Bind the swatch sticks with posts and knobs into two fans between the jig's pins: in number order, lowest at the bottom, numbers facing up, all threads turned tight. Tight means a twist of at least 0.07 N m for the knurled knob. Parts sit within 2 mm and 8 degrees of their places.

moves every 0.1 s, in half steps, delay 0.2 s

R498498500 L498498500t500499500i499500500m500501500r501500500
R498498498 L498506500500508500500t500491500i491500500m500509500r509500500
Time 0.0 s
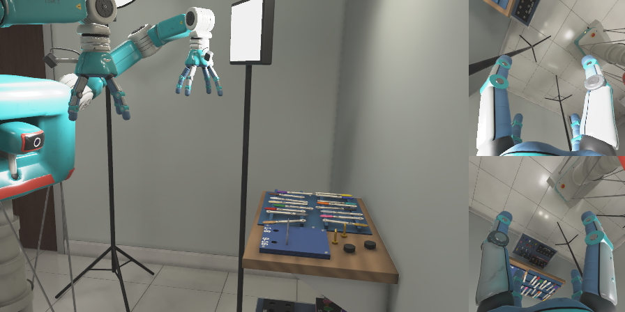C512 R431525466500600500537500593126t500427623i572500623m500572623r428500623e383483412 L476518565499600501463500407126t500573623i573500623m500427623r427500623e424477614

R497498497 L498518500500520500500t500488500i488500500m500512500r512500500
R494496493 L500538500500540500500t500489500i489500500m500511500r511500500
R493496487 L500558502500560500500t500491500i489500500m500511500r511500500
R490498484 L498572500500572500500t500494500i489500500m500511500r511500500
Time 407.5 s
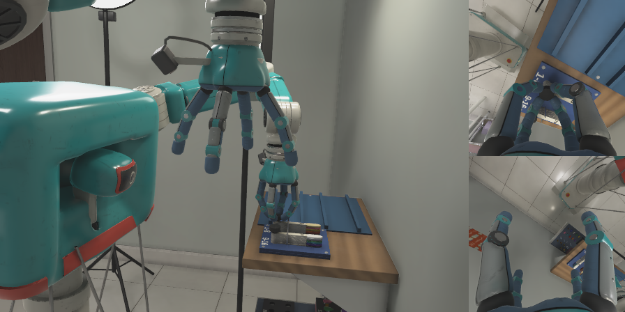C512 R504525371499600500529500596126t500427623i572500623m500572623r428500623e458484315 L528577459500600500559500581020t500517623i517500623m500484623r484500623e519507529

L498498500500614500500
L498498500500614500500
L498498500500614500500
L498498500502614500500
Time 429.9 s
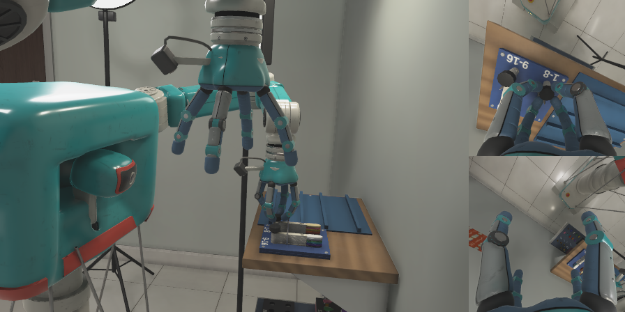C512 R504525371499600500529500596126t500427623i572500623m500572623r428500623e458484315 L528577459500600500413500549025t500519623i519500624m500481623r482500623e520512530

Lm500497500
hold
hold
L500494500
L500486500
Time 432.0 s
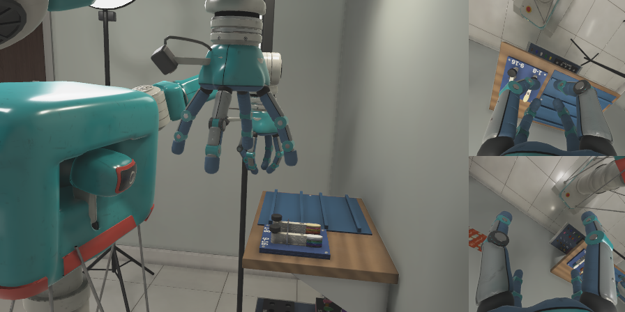C512 R504524371499600500529500596126t500427623i572500623m500572623r428500623e458484315 L518552465500600500413500549033t500523623i523500624m500477623r477500623e512500537

L492496463
L494498475
L497498488
hold
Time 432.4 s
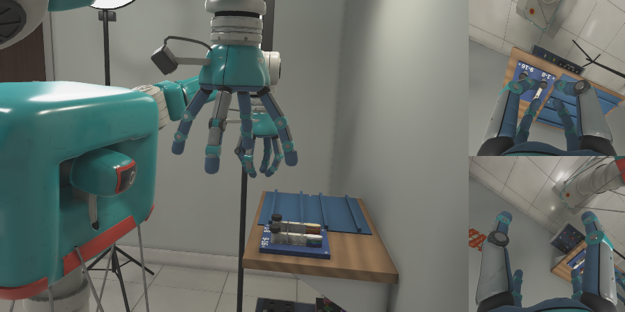C512 R504525371499600500529500596126t500427623i572500623m500572623r428500623e458484315 L517552457500600500413500549033t500523623i523500624m500477623r477500623e517500530

hold
hold
hold
hold
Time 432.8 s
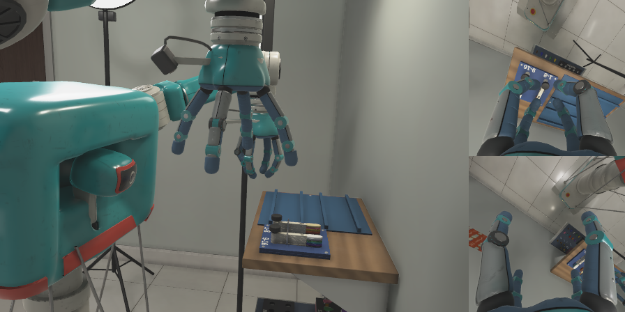C512 R504525371499600500529500596126t500427623i572500623m500572623r428500623e458484315 L517552457500600500413500549033t500523623i523500624m500477623r477500623e517500529

hold
hold
hold
hold
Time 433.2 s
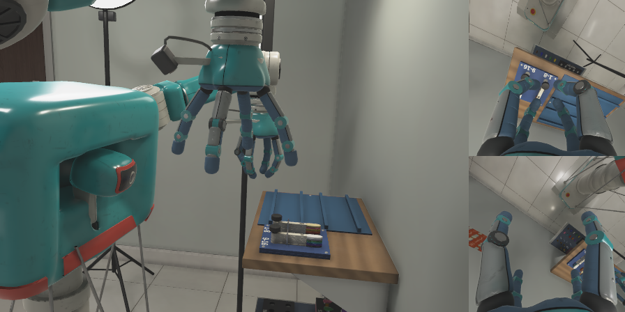C512 R504525371499600500529500596126t500427623i572500623m500572623r428500623e458484315 L517552457500600500413500549033t500523623i523500624m500477623r477500623e517500529

done
